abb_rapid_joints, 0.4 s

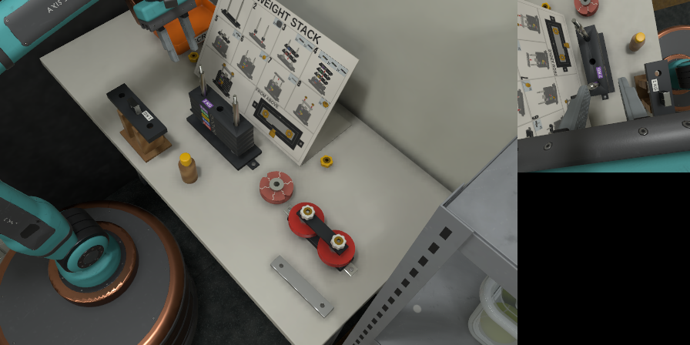R joints 19 -18 101 -24 97 -88, 410 -214 276, -15 -37 -92, -92 39 0, 40. Camera -195 -677 1001, 47 22 -85, 43 -91 0
MoveAbsJ [18.9,-17.5,101.1,-23.8,97.3,-88.4], vmax, fine, tool0;
g_MoveTo 39.8;

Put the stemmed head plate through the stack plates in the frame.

MoveAbsJ [25.3,-23.8,107.6,-4.6,95.6,-91.9], vmax, fine, tool0;
